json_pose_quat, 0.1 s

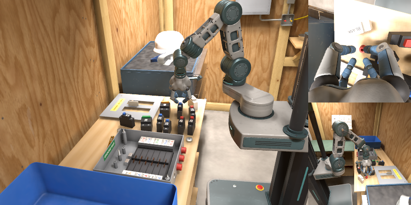R 418 -152 72, 3 -29 -96, 60 77 -21, 36, tips 0 -28 157, 28 0 157, 0 27 158, -28 0 157. Base. Camera 331 1069 704, 17 -87 -47, -99 -16 -6
{"arm": {"position": [0.418, -0.152, 0.072], "rotation": [0.062, 0.312, 0.938, -0.134], "gripper": 0.036, "thumb": [0.000, -0.028, 0.157], "index": [0.028, 0.000, 0.157], "middle": [0.000, 0.027, 0.158], "ring": [-0.028, 0.000, 0.157]}, "base": [0.000, 0.000, 0.000]}

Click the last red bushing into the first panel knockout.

{"arm": {"position": [0.419, -0.150, 0.067], "rotation": [0.066, 0.312, 0.938, -0.135], "middle": [0.000, 0.028, 0.158]}}
